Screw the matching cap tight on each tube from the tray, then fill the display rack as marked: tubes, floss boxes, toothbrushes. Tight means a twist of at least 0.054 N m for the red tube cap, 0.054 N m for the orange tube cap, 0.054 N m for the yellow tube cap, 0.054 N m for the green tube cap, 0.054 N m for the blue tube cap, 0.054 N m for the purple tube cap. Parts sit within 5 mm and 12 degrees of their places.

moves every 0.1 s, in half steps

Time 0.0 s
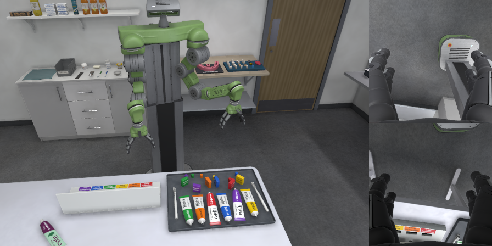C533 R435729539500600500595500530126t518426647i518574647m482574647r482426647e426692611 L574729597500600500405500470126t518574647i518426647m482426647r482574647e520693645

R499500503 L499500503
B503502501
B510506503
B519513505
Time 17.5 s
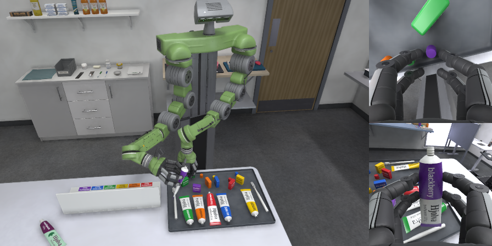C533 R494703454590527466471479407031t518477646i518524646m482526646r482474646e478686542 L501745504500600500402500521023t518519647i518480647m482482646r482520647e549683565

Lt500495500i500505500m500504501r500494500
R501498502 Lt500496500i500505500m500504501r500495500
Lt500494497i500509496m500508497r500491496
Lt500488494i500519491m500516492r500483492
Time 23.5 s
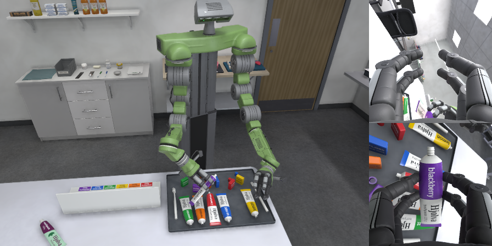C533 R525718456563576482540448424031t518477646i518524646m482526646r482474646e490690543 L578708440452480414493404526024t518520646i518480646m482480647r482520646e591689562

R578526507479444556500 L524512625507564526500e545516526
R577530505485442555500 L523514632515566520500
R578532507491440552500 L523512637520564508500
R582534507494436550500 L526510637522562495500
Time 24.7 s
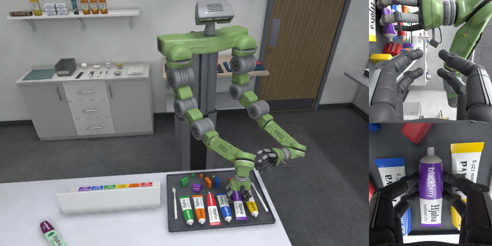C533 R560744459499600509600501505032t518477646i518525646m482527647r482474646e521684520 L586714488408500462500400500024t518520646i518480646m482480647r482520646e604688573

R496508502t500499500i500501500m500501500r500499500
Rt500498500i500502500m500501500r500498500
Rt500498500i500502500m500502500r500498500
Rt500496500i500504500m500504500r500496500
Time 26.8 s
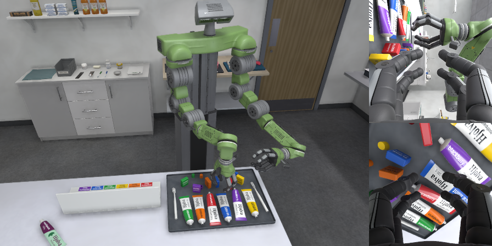C533 R541726466500600504561503421036t518474646i518527646m482525647r482474647e509677532 L586714488407500462500400500024t518520646i518480646m482480647r482520646e604688573

R408502531496616505500i500496499m500495499r500505499e454508555
R407502534497604504500i500499500m500499500r500501500e459514552
R409500533496584502500t500502500i500496499m500495499r500504499e464524548 Le501498497
R430498525498556501500t500507498i500490498m500489497r500511497e475522535 Le501496497
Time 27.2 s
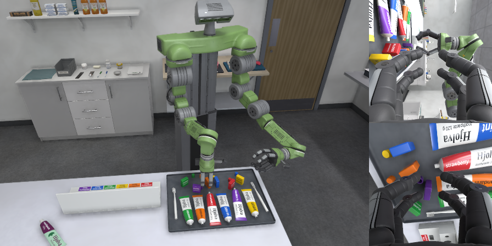C533 R522727472501600500490500401031t518477646i518523646m482522646r482478646e499681545 L586714488407500462500400500024t518520646i518480646m482480647r482520646e605687573

R464498514498526501500t500501500i500499500m500498500r500502500
R491498505501506502500t500498501i500502501m500504501r500496501
hold
Rt500498501
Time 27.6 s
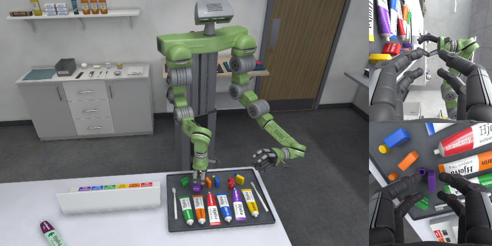C533 R517726474500600500478500402028t518477646i518522646m482521646r482479646e498682547 L586714488408500462500400500024t518520646i518480646m482480647r482520646e605687573

hold
hold
R499522503
R498544501
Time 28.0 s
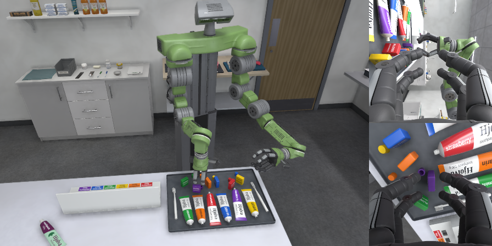C533 R517728474500600500479500402029t518477647i518522646m482522646r482477646e498683547 L586714488407500462500400500024t518520646i518480646m482480647r482520646e605687573

R500546500
R500534500497498499500
R499524503
R499516503t500503500i500498500m500497500r500502500
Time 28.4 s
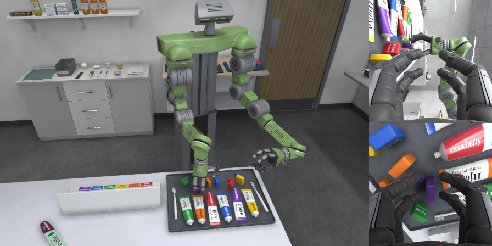C533 R517737474500600500479500402030t518477647i518522646m482522646r482477646e497687548 L586714488408500462500400500024t518520646i518480646m482480647r482520646e605687573

R499508503500500500500t500505500i500496500m500495500r500504500
R499504503t500505500
Rt500505500i500496500m500495500r500504500
Rt500505500i500496500m500495500r500504500
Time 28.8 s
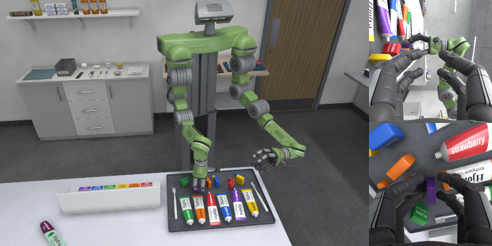C533 R517738474500600500479500402020t518482647i518519646m482518646r482481646e497688548 L586714488408500462500400500024t518520646i518480646m482480647r482520646e605687573

Ri500496500r500504500
Rt500501500i500499500m500499500r500501500
Rt500505498i500494498m500493498r500507498
Rt500509496i500488495m500487494r500513495
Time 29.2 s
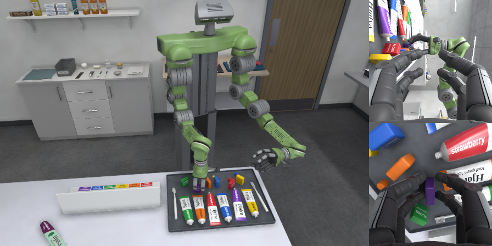C533 R517738474500600500479500402013t518486646i518515646m482515647r482484646e497688548 L586714488408500462500400500024t518520646i518480646m482480647r482520646e605687573

Rt500511495i500485494m500483493r500516493
Rt500496501i500502502m500501500r500502500
Rt500493503i500507504m500501501r500501501
Rm500501501r500502501
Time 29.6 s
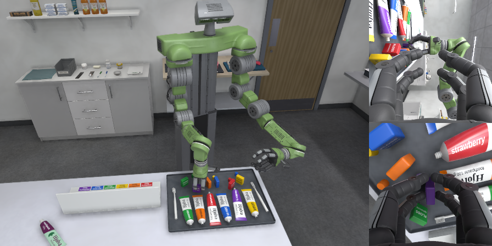C533 R517738474500600500479500402006t518488645i518510645m482515647r482484647e497688548 L586714488408500462500400500024t518520646i518480646m482480647r482520646e605687573

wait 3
R501500502m500497499r500503499
hold
hold
Rm500496499
hold
hold
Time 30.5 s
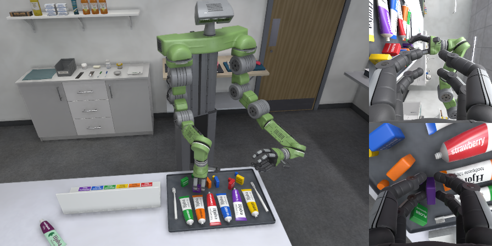C533 R517738474500600500479500402011t518486646i518513646m482515647r482485647e498688548 L586714488408500462500400500024t518520646i518480646m482480647r482520646e605687573

R499478503m500496499r500503499
R496460502500498500500
R475464499499490498500m500495498
R452482498497482499500
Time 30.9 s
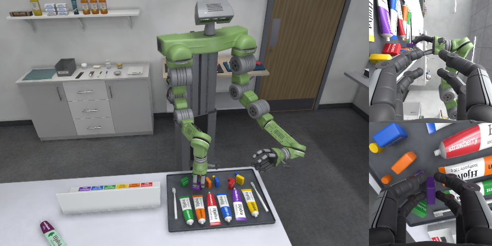C533 R515732474500600499483500402011t518486646i518513646m482515647r482485647e497685548 L586714488407500462500400500024t518520646i518480646m482480647r482520646e605687573

R440496497498484501500r500504499
R445506497500488500500
R465518498
R488526499t500497500i500503500m500498499r500502498
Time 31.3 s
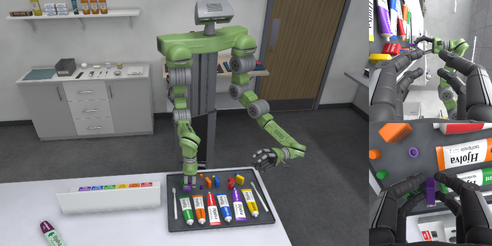C533 R505734473501600499492499400011t518486646i518514646m482515647r482485647e495687549 L586714488408500462500400500024t518520646i518480646m482480647r482520646e605687573

R498524501498500501500t500492500i500508500m500504499r500496498
R501518502m500505499r500495498
Rm500506499r500494499
R499502503m500504500r500496501
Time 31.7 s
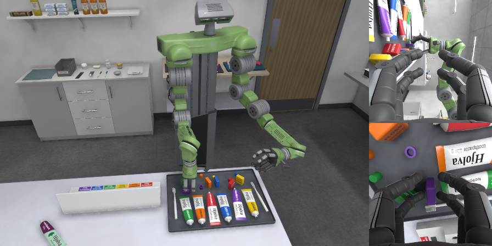C533 R505738473501600498492499400026t518479646i518521647m482519646r482481645e495689549 L586714488408500462500400500024t518520646i518480646m482480647r482520646e605687573

Rm500503501
hold
R501494502
R501472502e501496493 Le501498497
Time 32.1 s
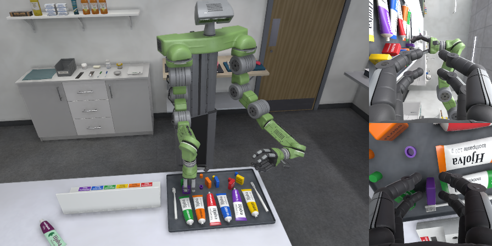C533 R505738473501600498492498400027t518478646i518521647m482522647r482478646e495689549 L586714488408500462500400500024t518520646i518480646m482480647r482520646e605687573

R503452505500498500500 Le500504500
R518460513501488502500
R535486525503476501500
R542508530503472501500
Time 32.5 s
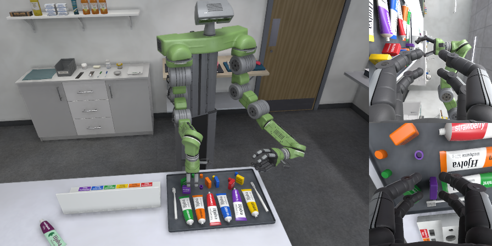C533 R509731475500600499500499400027t518478646i518521647m482522647r482479646e495686550 L586714488407500462500400500024t518520646i518480646m482480647r482520646e605688573

R541518528503474501500
R525512519500484500500
R508504507
hold
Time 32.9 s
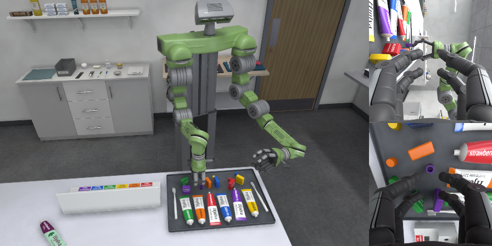C533 R514733479500600499513499401027t518478646i518521647m482522647r482479646e496688552 L586714488407500462500400500024t518520646i518480646m482480647r482520646e605688573

hold
R496522502502502499500
R497542504502504499500
R499544503
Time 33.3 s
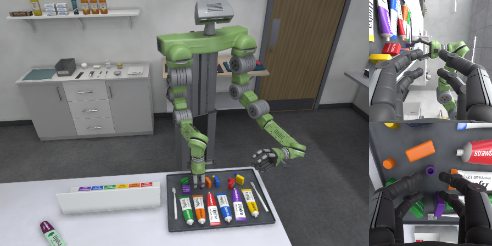C533 R514738479500600501511501401027t518478646i518521647m482522647r482479646e496690552 L586714488408500462500400500024t518520646i518480646m482480647r482520646e605688573

R498532501500502500500
R499524503
R499516503t500502500i500497500m500497500r500502500
R499508503t500504500i500495500m500495500r500504500
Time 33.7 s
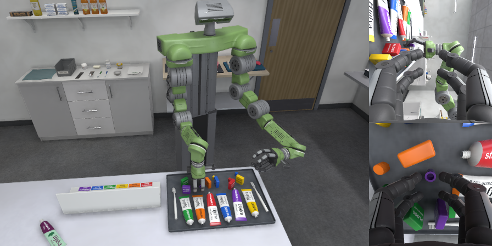C533 R514744479500600501511501401026t518479646i518521647m482522647r482479646e496692553 L586714488408500462500400500024t518520646i518480646m482480647r482520646e605688573

R499504503t500504500m500495500r500504500
Rt500504500i500495500m500495500r500504500
Rt500504500i500495500m500495500r500504500
Rt500504500m500495500r500504500
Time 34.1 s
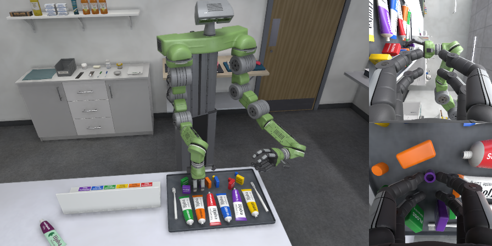C533 R514745479500600501511501401016t518483646i518516647m482516647r482483646e496692553 L586714488408500462500400500024t518520646i518480646m482480647r482520646e605688573

Rt500501500i500498500m500499500r500501500
Rt500505498i500492497m500493497r500506498
Rt500509496i500485493m500487494r500512495
Rt500512495i500481492m500484493r500516493
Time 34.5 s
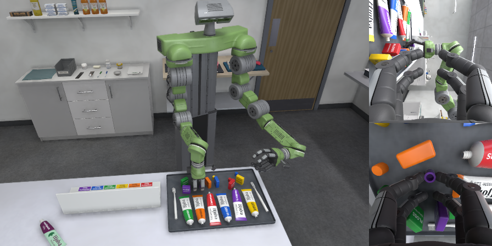C533 R514745479500600501511501401013t518485646i518514646m482509644r482489645e496692553 L586714488408500462500400500024t518520646i518480646m482480647r482520646e605688573

Ri500483492m500489495
R499494503t500513495i500482492m500491496r500510496
R499472503
R503448501501500497500i500482493
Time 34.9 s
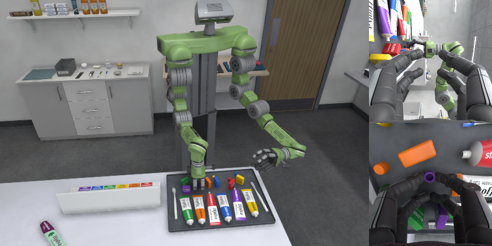C533 R514742479500600501511501401012t518485646i518513646m482505643r482493643e496691553 L586714488407500462500400500024t518520646i518480646m482480647r482520646e605688573

R519434497507496483500
R538434494514492466500e500462462
R554446490518490452500e499466454 Le503498496
R564460489519488445500
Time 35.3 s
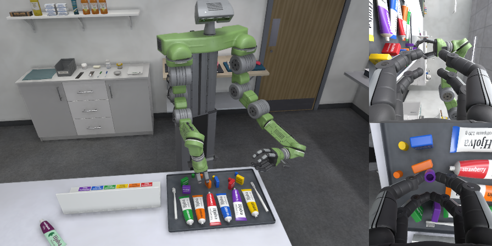C533 R522729478522597509516506401012t518486646i518514646m482505643r482493643e496684547 L586714488407500462500400500024t518520646i518480646m482480647r482520646e605687573

R567472490520488443500
R564478494519490441500
R563484495516492440500
R563486497515492441500
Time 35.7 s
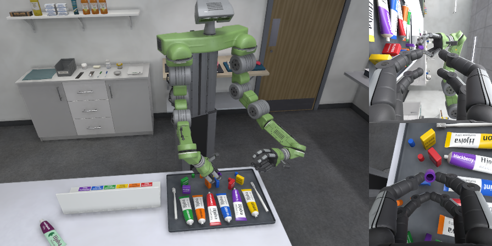C533 R537724476558578525528510404012t518486646i518514646m482505643r482493643e495681538 L586714488408500462500400500024t518520646i518480646m482480647r482520646e605687573

R563488497515492441500
R566490497514494439500
R569492498514496439500
R572494501514496439500
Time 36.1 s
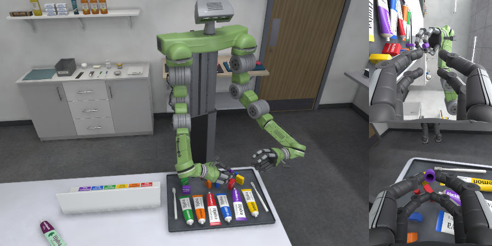C533 R552721476583543535536506407012t518486646i518514646m482505643r482493643e495683530 L586714488408500462500400500024t518520646i518480646m482480647r482520646e605687573

R581494504514498439500e518532466 Le501498497
R590494508514500443500
R591496519510500459500
R583498527508502476500
